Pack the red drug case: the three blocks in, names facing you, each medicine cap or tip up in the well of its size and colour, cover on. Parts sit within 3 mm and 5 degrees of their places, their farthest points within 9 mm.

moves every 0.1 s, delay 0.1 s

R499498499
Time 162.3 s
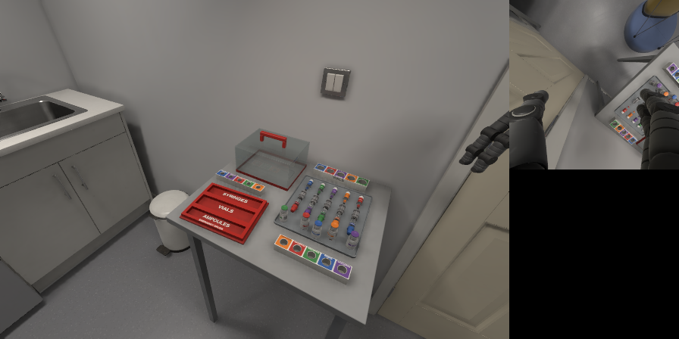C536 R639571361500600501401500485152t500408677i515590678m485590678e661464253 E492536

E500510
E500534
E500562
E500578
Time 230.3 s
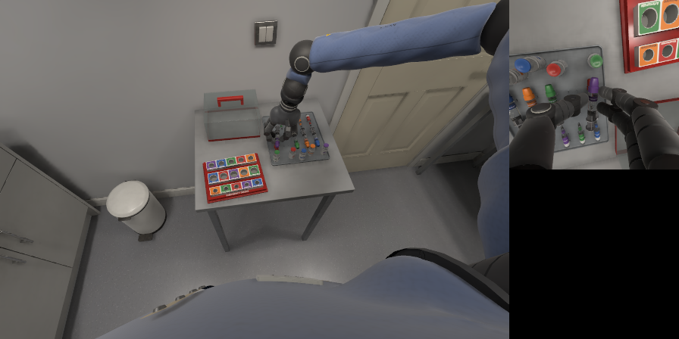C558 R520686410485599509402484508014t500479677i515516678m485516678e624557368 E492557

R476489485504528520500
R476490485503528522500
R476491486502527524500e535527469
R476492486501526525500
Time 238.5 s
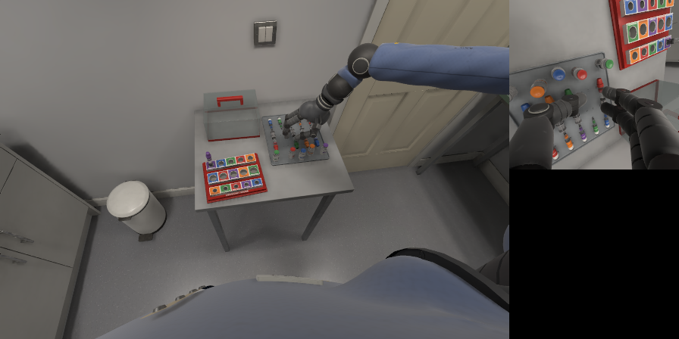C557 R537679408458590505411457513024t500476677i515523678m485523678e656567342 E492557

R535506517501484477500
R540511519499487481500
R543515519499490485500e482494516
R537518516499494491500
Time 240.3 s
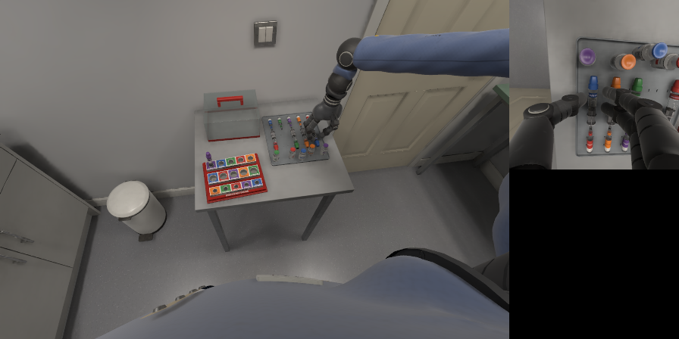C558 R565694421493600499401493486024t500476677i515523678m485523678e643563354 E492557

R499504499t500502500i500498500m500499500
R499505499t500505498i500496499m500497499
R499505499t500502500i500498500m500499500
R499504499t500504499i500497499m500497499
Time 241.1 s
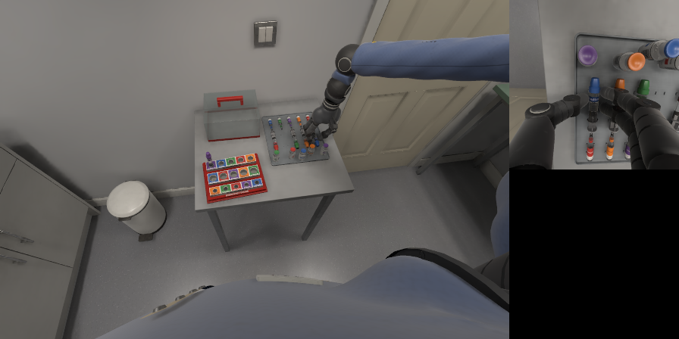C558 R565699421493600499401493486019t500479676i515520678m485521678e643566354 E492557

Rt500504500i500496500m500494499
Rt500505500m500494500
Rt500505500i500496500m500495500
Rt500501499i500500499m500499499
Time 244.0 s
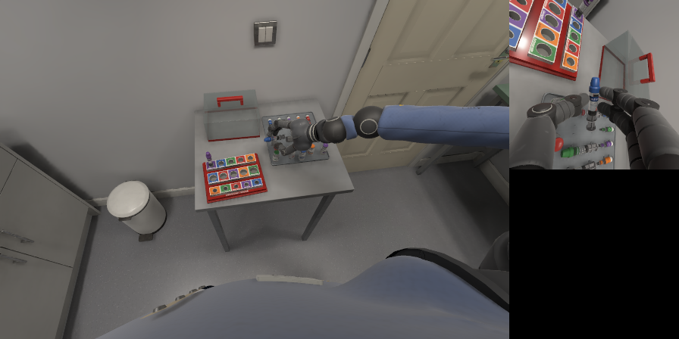C557 R516677401436562545488435575014t500481676i515518678m485517678e667582324 E492557

R467497484493515529500
R468498484492514530500
R468498485492513531500
R467498485491511531500e483545492
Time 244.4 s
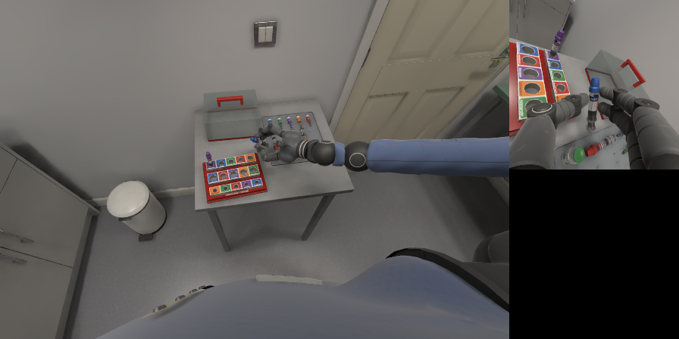C557 R503675395426540554530448580014t500481676i515518678m485517678e665597320 E492557

R466498485491509531500e479547494
R465499485490507531500e475550493
R463499483491506530500e471552492
R458498481493504525500e466550495
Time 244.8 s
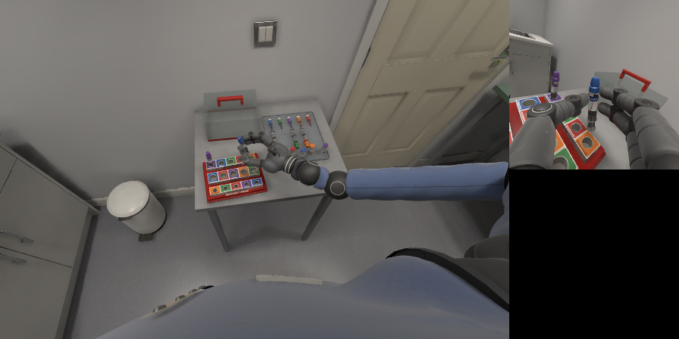C557 R488674389420514559556480581014t500481676i515518678m485517678e656616318 E492557

R454498482495502518500e463546498
R459502487497501510500e468535501
R469507493499501504500e475523503
R482508497
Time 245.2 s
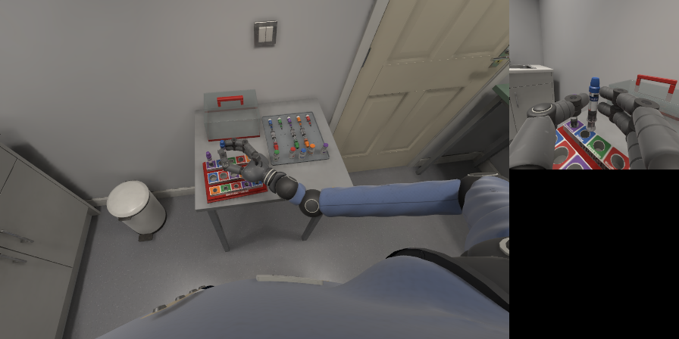C557 R471674383420500560560499580014t500481676i515518678m485517678e642634317 E492557

R492506500
R498504500
R499504499
R499504499
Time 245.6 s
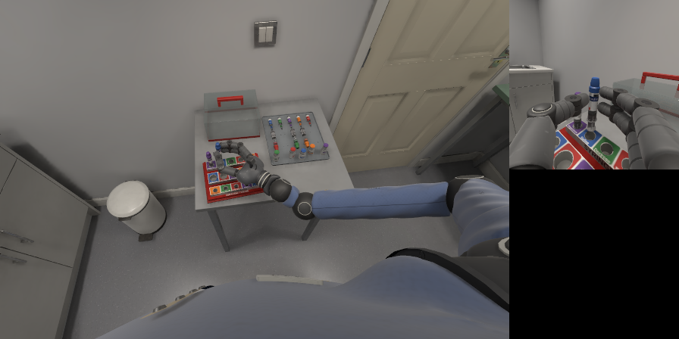C557 R468677383421500561561499579014t500481676i515518678m485517678e638638318 E492557

R499503499
hold
R499500499
R499500499
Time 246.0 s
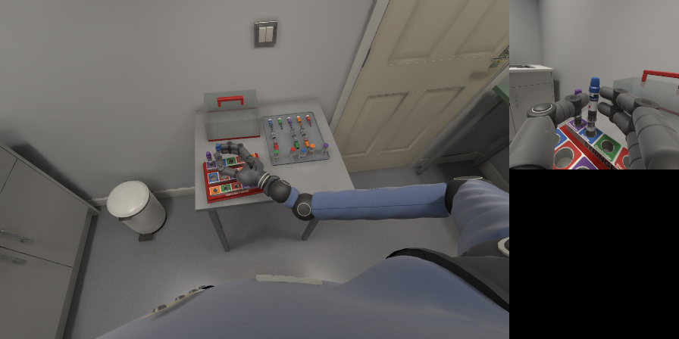C557 R468678383421500561561499579014t500481676i515518678m485517678e637639317 E492557

hold
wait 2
R500500498
R500501498500500499500
R500503498501500498500
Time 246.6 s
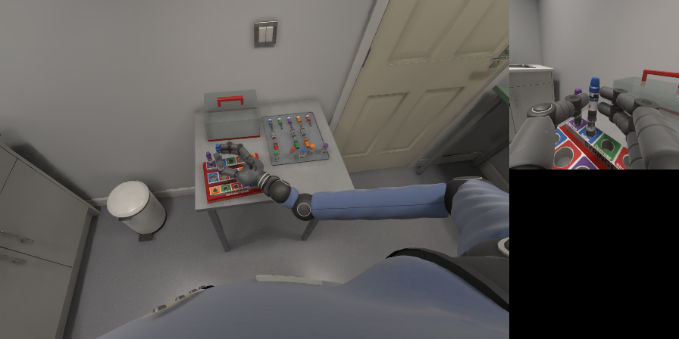C557 R468679383421500561561499579014t500481676i515518678m485517678e637639317 E492557

R499504498
R499504498
R499503499
R499504499
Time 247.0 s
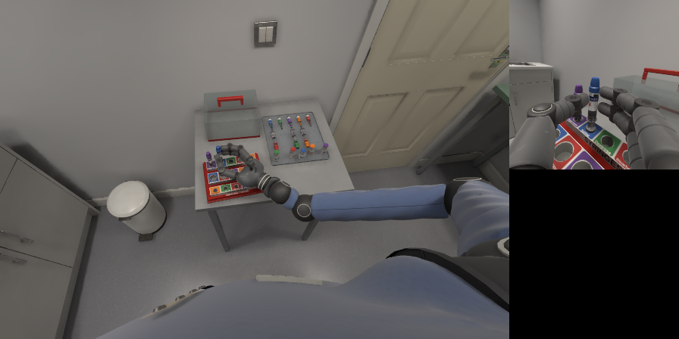C557 R468681383421501561561497579014t500481676i515518678m485517678e637640317 E492557

R499504499
R499504499
R500504499
R500504499
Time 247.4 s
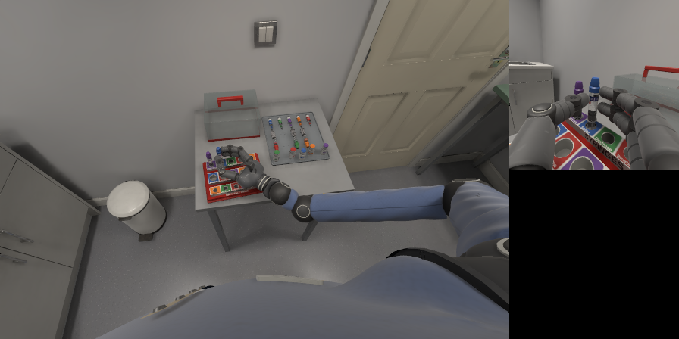C557 R468682383421501561561497579014t500481676i515518678m485517678e636641317 E492557

R499504499
R499503499
R499503498
R499502499
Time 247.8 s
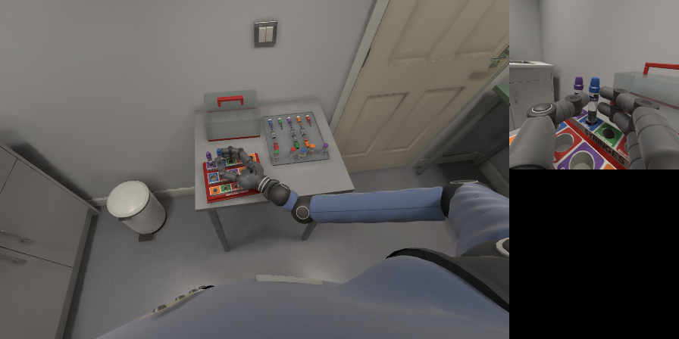C557 R468685383421501561561497579014t500481676i515518678m485517678e636641316 E492557

hold
R499499499
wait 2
R499500499t500502499i500499500m500498499
Rt500501500i500499500m500499500
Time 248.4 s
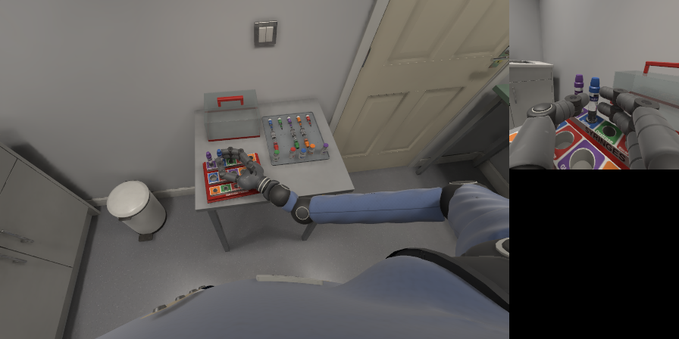C557 R468686383421501561561497579014t500481676i515518678m485517678e636642316 E492557

Rt500498500i500502500m500502500
Rt500497500i500503500m500503500
Rt500496500i500504500m500504500
R500498499m500505500
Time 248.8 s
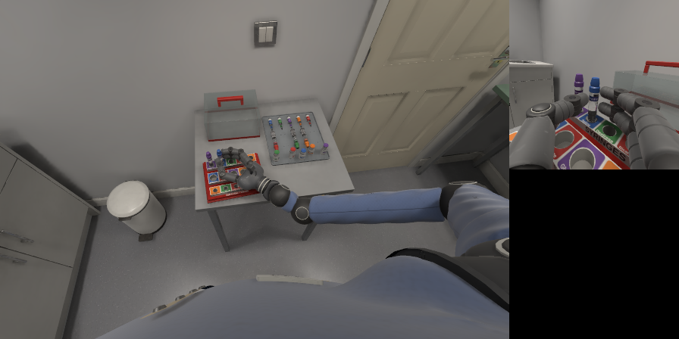C557 R468686383421501561561497579018t500479676i515520678m485519678e635642316 E492557

R503497497m500503500e504495502
R508495495
R521490496501498498500
R534485499504494494500
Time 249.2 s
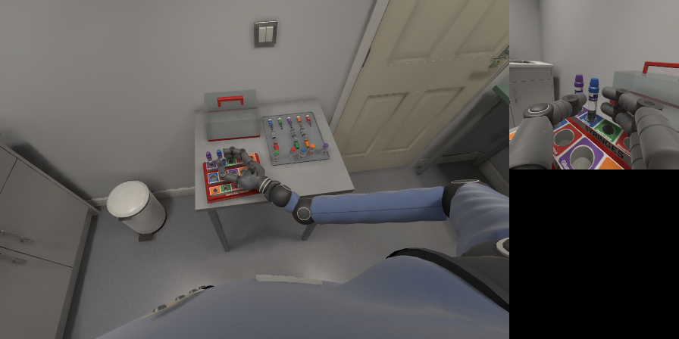C557 R470686383421501561561497579024t500476677i515522678m485523678e637640316 E492557

R538484507509488487500
R534486513513483481500e542448502
R529489517515481477500e536455497
R526492515516480476500e528455503
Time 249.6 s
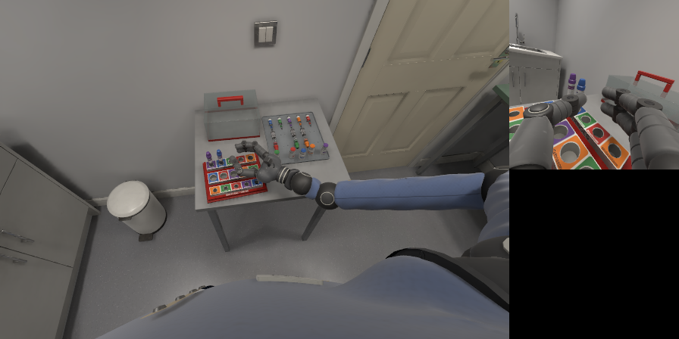C557 R484680385413509549547478586024t500476677i515523678m485523678e652623316 E492557

R525492514516479476500
R525493514516478476500
R524494515516478476500
R524495515516479476500
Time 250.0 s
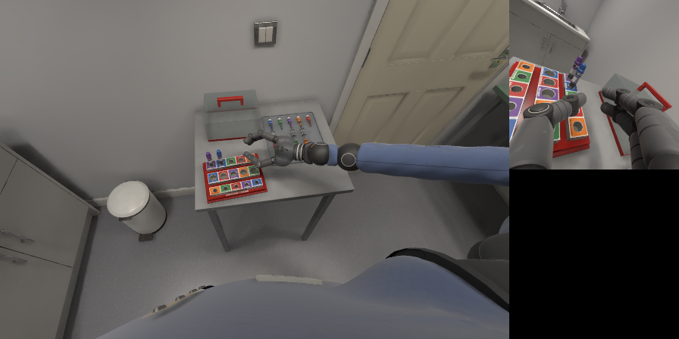C557 R494678390409527531514451586024t500476677i515523678m485523678e661605320 E492557

R524496514515479476500
R525496515515478476500
R525497515515478475500e490463530
R525498515514477475500e485464533
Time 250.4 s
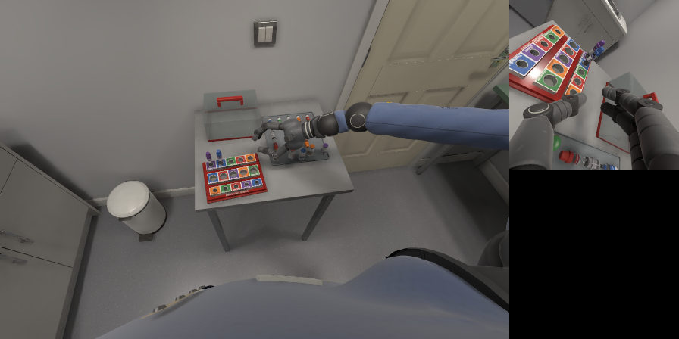C557 R504677396415552513471435570024t500476677i515523678m485523678e661589329 E492557

R524499515513477474500e480466535
R524500515512477473500e475467537
R524500515511478473500e471467538
R524501515510478473500
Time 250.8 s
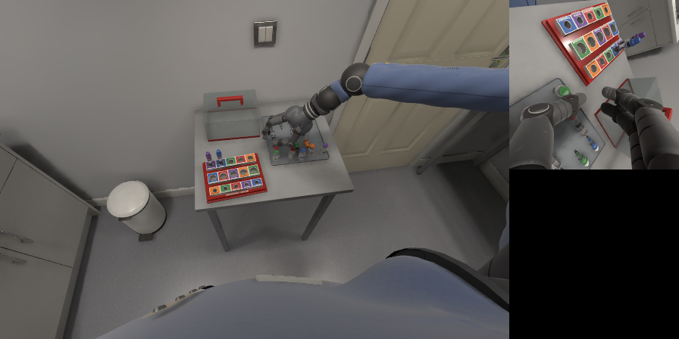C557 R517678403439579501427443537024t500476677i515523678m485523678e654575342 E492557

R524503515509479473500
R523505514507480472500
R524507515505481473500
R527510517503483475500
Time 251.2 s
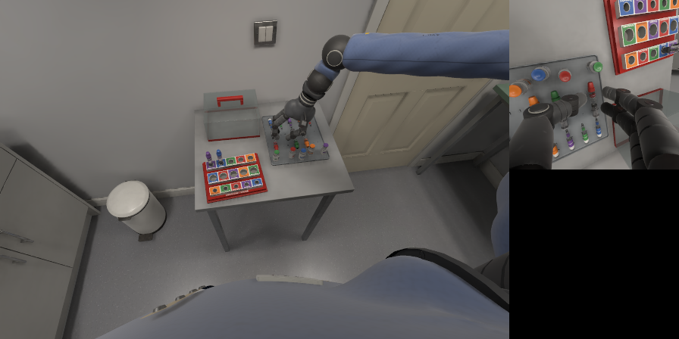C558 R528680409471596499404472505024t500476677i515523678m485523678e641564356 E492557

R530515517502487479500e464488525
R526520514501493487500
R519520510501497494500
R510515504
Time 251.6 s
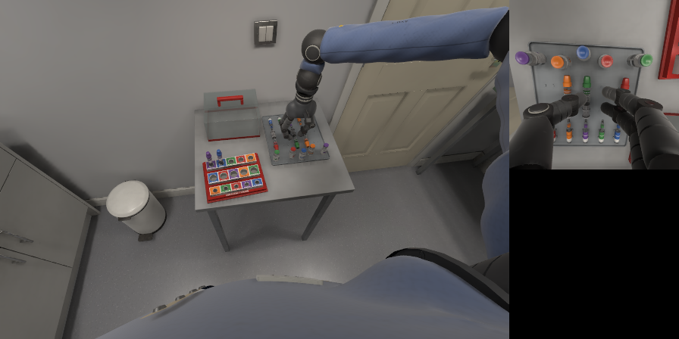C558 R541687416498600500401498486024t500476677i515523678m485523678e629559365 E492557

R502507500
R498502499
R498501499
hold
